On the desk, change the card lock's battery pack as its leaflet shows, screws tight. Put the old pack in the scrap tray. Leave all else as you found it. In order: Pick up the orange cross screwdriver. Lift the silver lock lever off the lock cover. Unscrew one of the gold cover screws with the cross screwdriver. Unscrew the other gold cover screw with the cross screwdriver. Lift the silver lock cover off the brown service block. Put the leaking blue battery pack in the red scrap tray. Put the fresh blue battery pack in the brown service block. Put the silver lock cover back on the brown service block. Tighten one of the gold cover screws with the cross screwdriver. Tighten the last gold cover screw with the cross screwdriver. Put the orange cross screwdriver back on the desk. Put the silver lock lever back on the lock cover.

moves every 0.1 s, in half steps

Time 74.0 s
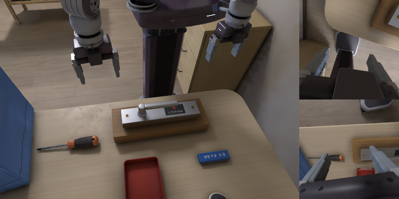C552 R465605354500600499595501530094e482496399 L567608385500600500405500470094e577495426

R502498503500500500462 L502498503
R499502498500494500500
R493508491500486503500
R482520476499470506500
R471532462499452508500
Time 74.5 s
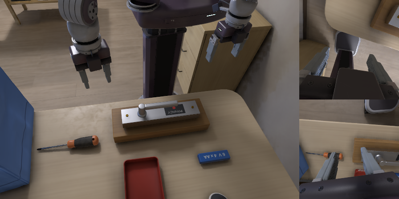C552 R462608350497600499589503546056e480499395 L568607385500600500405500470094e577495426

R462542451501440512500
R457548442503432513500
R455552439503428513500
R455552439504426515500
R456552440505426516500
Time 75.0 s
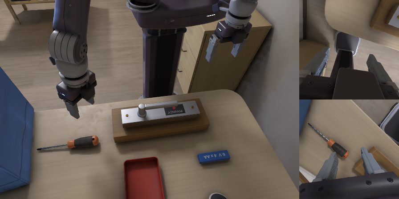C552 R450622334487599499543507590056e475513381 L567607385500600500405500470094e577495426

R455550439507426515500
R457548442508430514500
R460544445508436514500
R467536457506450511500
R478522472502466509500
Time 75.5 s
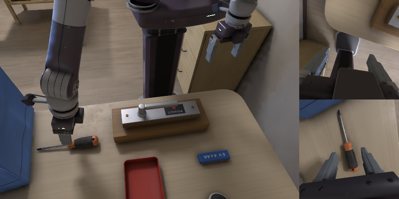C552 R439634320478597497489500599056e471531371 L567607385500600500405500470094e577495426

R489510486499480506500
R498502497500492503500
hold
R501496502
hold
R501502502
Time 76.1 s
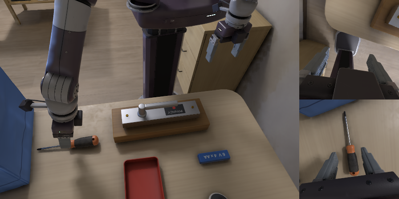C552 R438635318476597496483500599056e471534370 L568607385500600500405500470094e577495426

R502510503
R504522505
R503534508
R502540506498502501500
R498542504
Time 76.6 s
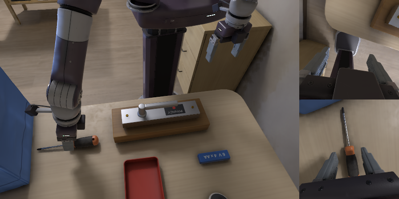C552 R439643319476597496483500599056e471539368 L568607385500600500405500470094e577495426

R495538504
R495532504
R497524502
R496514501
R498506501
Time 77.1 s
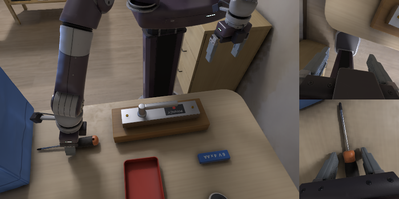C552 R437651319476597496484500599056e469546367 L568607385500600500405500470094e577495426

R501500502
hold
R501498502500500500460
R500498503500500500460
R500498503500500500465
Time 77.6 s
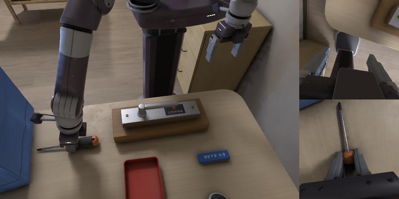C552 R437652319476597496484500599026e469546367 L568607385500600500405500470094e577495426

R502496503
hold
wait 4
R501494504
hold
hold
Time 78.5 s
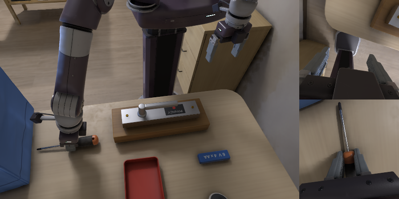C552 R437651319476597496484500599026e469546367 L568607385500600500405500470094e577495426

R502496503
hold
hold
R502490503
R504482502
R508466504
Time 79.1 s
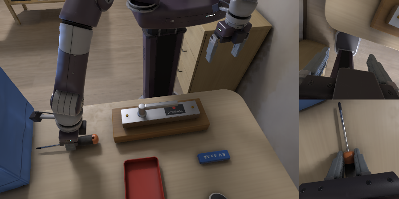C552 R438649319476597496484500599026e470544367 L567607385500600500405500470094e577495426

R513450507
R519438515
R525436526500500497500
R530442548501500494500
R536452569502500493500
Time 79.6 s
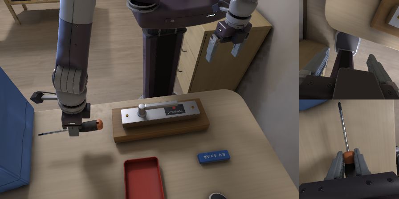C552 R444634326477597495483501599026e473528372 L568607385500600500405500470094e577495426

R538460585504502492500
R540466593504502489500
R540470598504500489500
R540472598503500490500
R542472599503500490500
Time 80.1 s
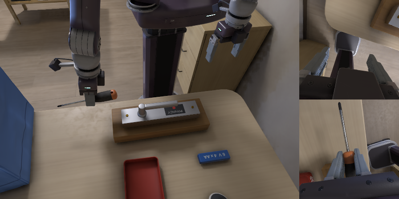C552 R454626350485599496484501599026e476511385 L568607385500600500405500470094e577495426

R542470599504500489500
R539470599504500489500
R539470599504502489500
R540470598503500490500
R542472597503500490500
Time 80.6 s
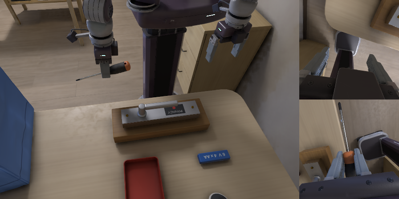C552 R465619376494600498483501599026e479498400 L567607385500600500405500470094e577495426

R540474591503500490500
R534476580504500492500
R525482562504500492500
R516488541
R509492521
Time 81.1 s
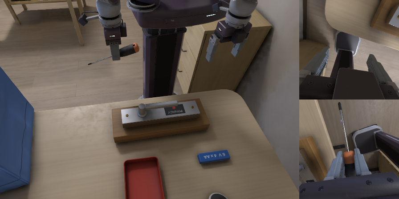C552 R472614392500600500484500599026e482491411 L568607386500600500405500470094e577495426

hold
hold
hold
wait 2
R501500502
hold
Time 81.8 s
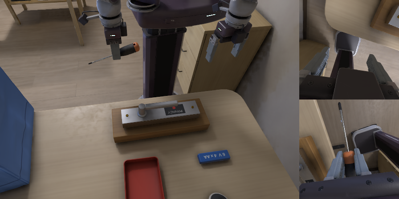C552 R472614392500600500484500599026e482491412 L568607385500600500405500470094e577495426

hold
hold
B502498498
B507492489
B516482477
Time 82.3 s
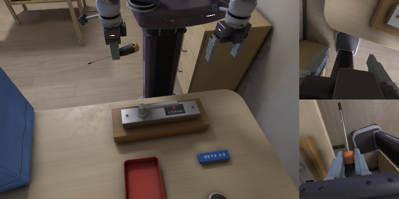C552 R471614392500600500485500599026e481491411 L566607384500600500404499471094e576495424

B524472464
B531463454
B536456446
L495500496 B539452441
B539452440
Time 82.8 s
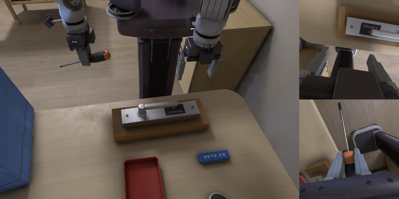C552 R443615382500600500502500600026e457491400 L535608358500600500401500488094e552495396

B538453442
B535457446
B530463453
B524472464
B516482477
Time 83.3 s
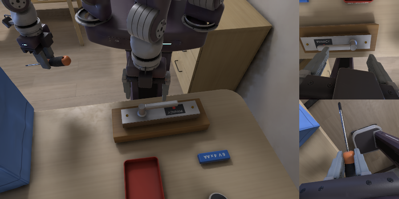C552 R412615379500600500521500598026e430491394 L498608338500600500400500507094e523495373

B507492489
hold
hold
hold
hold
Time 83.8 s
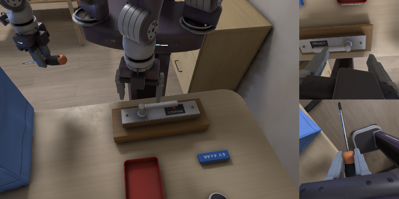C552 R410614380500600500523500597026e427491394 L496607337500600500400500509094e520495371

hold
hold
hold
hold
L505500504500492500460
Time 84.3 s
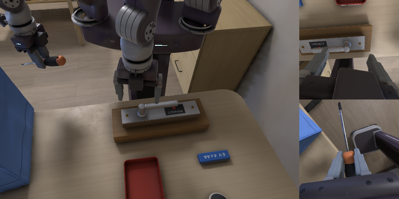C552 R409614379500600500523500597026e427491394 L495607337500600500400500509094e520495371

L502502503500482500500
L502506503500468500500
L504508505500452500500
L505510506500440500500
L506510508498434501500
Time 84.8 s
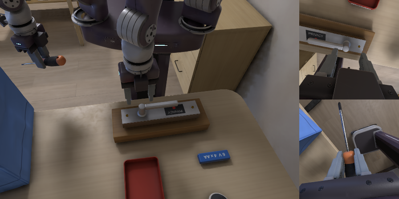C552 R409614379500600500523500597026e427491394 L496609337500600500404500473054e519496370

L506512508498434501500
L505510506500432500500
L505510506500432500500
L505512506500432500500
L506512508500432500500
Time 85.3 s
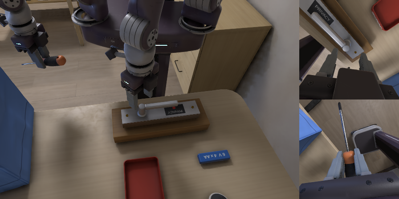C552 R409614379500600500523500597026e427491394 L497613339500600500438500421054e518497369

L506512508500432500500
L505512506497430500500
L505510506497432500500
L505510506500438500500
L505508506500446500500
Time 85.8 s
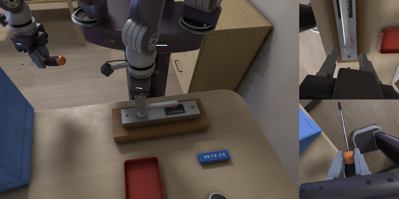C552 R409614379500600500523500597026e427491394 L497616340500600500497500400054e517499368

L505506504500462500500
L505504504500476500500
L502500503500488500500
hold
L501498502
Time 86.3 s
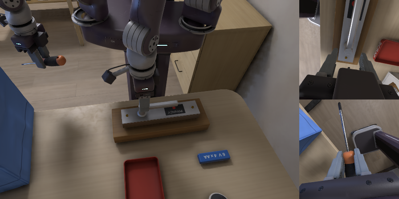C552 R409614379500600500523500597026e427491394 L498617341501600500518500402054e517499367

hold
hold
hold
L504498502
hold
L504498502
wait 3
L502508503
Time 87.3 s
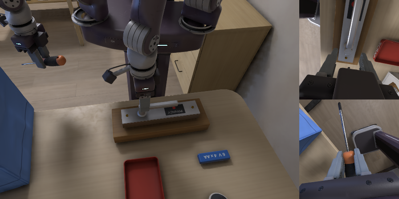C552 R409614379500600500523500597026e427491394 L498617341501600500517500402054e517499367

L504516505
L504528505
L504538505
L502540503
L502536503
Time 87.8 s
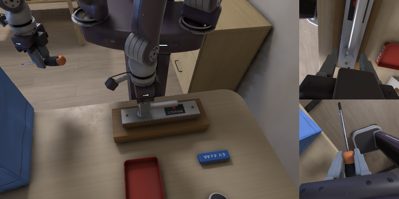C552 R409614379500600500523500597026e427491394 L498626341501600500517500402054e514504363

L502526503
L502516503
hold
hold
hold
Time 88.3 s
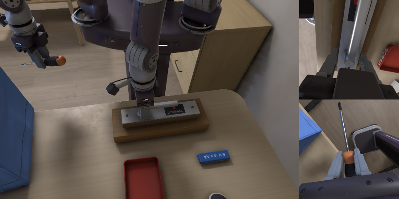C552 R409614379500600500523500597026e427491394 L498630342501600500517500402054e512507361

L503498500498500501460
L503500500498500501460
L501500502500500500467
hold
hold
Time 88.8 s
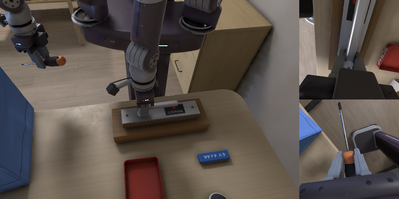C552 R410614379500600500523500597026e427491394 L498630341500600499518499402024e512507361

hold
L502496506
L502492506
L502484506
L502474506
L502466503
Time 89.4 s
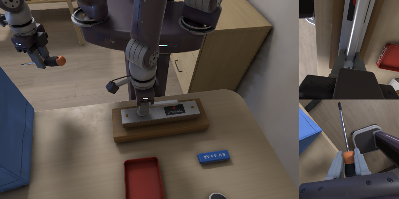C552 R409614379500600500523500597026e427491394 L498627341500600499517499402023e513505362

L502462503
L511454504501498502500
L525454503500496503500
L548464506498490504500
L570478509496486505500
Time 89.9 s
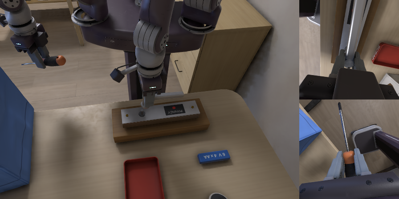C552 R409615379500600500523500597026e427491394 L504617342498600499521499402023e521497368

L590492511496482505500
L603502512496480505500
L605508512495478506500
L607508513495478506500
L608510515496480505500
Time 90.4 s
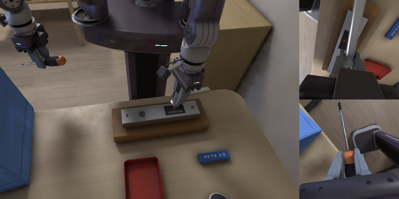C552 R410614379500600500523500597026e427491394 L529617344490599494538498408023e539496373

L606512516496480505500
L603514516496478505500e559518517
Re504502502 L602518514496478505500e559518505
Re500500500 L600526511498478507500e565522493
Re498498497 L594532510498480507500e567530489
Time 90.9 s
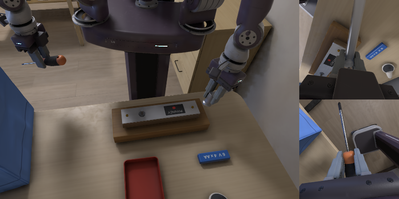C552 R410614379500600500523500597026e427491394 L556622347483598487556498417023e556501378

L581542510499484506500
L565552508500486503500
L541564507498490501500
L519570505500494500500
L508568504
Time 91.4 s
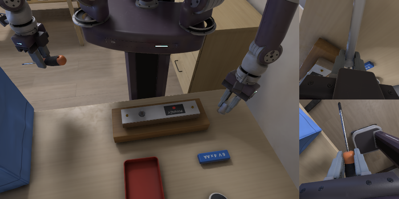C552 R410614379500600500523500597026e427491394 L571637348480597483564500423023e570515374

L501558502
L500542503
L500528503
L500516503
L498512501
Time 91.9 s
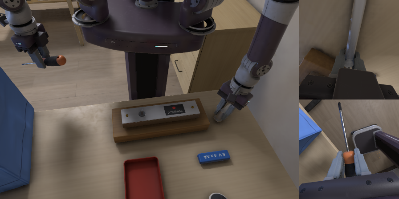C552 R410614379500600500523500597026e427491394 L571647348482597484564499423023e571525372

hold
hold
hold
hold
L501498502500500500500
hold
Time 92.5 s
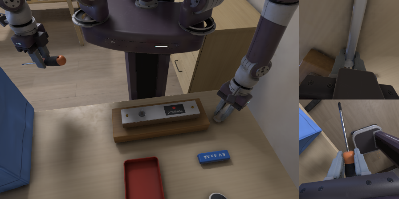C552 R410614379500600500523500597026e427491394 L571648348482597484565500424023e571525372

hold
hold
hold
L498500501500500500517
hold
hold
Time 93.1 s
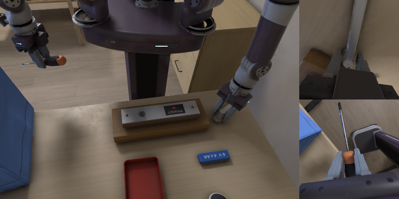C552 R410614379500600500523500597026e427491394 L571648348482597484565500424040e571525372

hold
L501496502
L502488503
L506476505498502501500
L508460507
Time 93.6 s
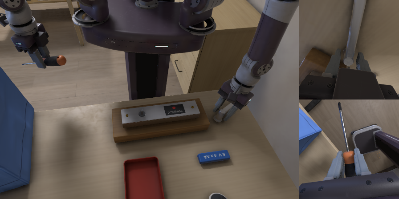C552 R410614379500600500523500597026e427491394 L572645348481597484564499423040e571523373

R504498499 L505444506498508501514
R514498492499500498500 L490436500497522500500
R528496481498498494500e520500500 L473438491493538501500
R551494465496496488500 L452440481490554503500
R573490451495496484500 L439442474488566504500
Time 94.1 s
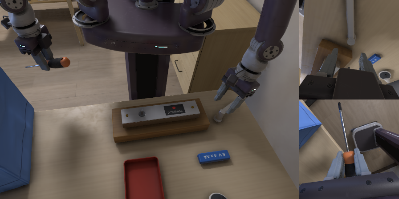C552 R416614375503600499521500598026e431491393 L567630347477596484542495409054e566510377

R587488443494494479500 L434444470486570505500e466464496
R593488438493494478500 L431446470484572505500e471464492
R597488435490494477500 L431444470481572508500e472468496
R597488435490494477500 L431444470479570509500e473472501
R596486438492496476500 L430442471477570510500e474476502
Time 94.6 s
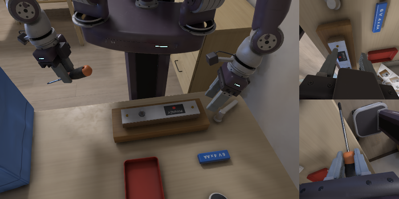C552 R440612358520598494516502599026e439492386 L549615339465593488479480404054e557501377

R596486438492496476500 L430442471475570510500e476476501
R595486436492494476500 L431442470472570509500e477480503
R595486436492494476500e527520486 L431442470472568509500e480480500
R595486436492494476500e527526486 L430442471470568510500e489486499
R595484436492496476500 L430444471469566512500e483486498
